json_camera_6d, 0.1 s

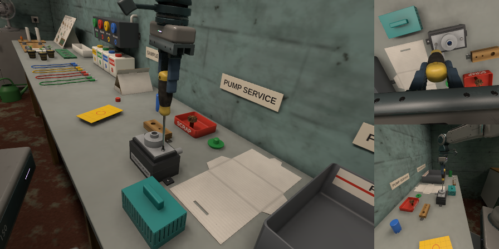R -44 -89 468, -12 88 46, -52 -45 73, 31. Base. Camera 400, 10 -88 -46
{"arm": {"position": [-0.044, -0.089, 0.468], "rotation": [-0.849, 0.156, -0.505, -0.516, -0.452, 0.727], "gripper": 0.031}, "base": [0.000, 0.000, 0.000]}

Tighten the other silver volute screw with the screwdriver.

{"arm": {"position": [-0.043, -0.088, 0.468], "rotation": [-0.852, 0.156, -0.500, -0.512, -0.451, 0.731], "gripper": 0.022}, "base": [0.000, 0.000, 0.000]}
